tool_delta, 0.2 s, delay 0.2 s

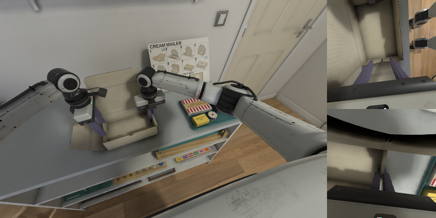R -58 511 390, 1 100 1, 94 -2 35, 9. L -280 466 307, 5 100 3, 33 1 -94, 61. Base. Head -18 48. Camera 543, 0 74 67, 100 0 0

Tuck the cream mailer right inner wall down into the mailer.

R501498513502500500491 L497502514498500500502 B500500500
